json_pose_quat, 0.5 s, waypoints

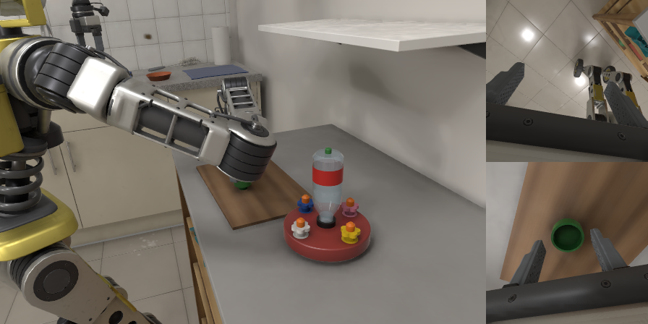R 405 -229 56, 0 0 -100, 98 19 0, 62. L 374 402 323, 0 0 -100, 0 -100 0, 110. Base. Camera -189 -830 450, 65 65 -40, 68 -73 -7
{"right": {"position": [0.405, -0.229, 0.056], "rotation": [0.000, -0.635, -0.772, -0.001], "gripper": 0.062}, "left": {"position": [0.374, 0.402, 0.323], "rotation": [0.000, 1.000, 0.000, 0.000], "gripper": 0.110}, "base": [0.000, 0.000, 0.000]}

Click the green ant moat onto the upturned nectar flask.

{"right": {"position": [0.406, -0.229, 0.030]}}
